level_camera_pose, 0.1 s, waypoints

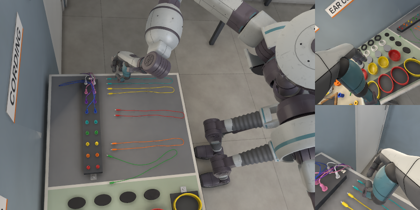R 12 1037 674, -38 91 -15, -37 0 93, 2, tips 24 42 133, 27 75 136, 9 54 93. L 377 815 -39, 0 100 0, 99 0 11, 119, tips 21 14 152, 30 -130 154, 6 -130 154. Base. Camera 1068, 17 87 46, 98 -19 0
R503759418462591485463500593002t500500500i500500500m500500500 L594704240500600500599500511119t500500500i500500500m500500500 B500500500

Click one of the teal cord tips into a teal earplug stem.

R503760419461591485464500593002
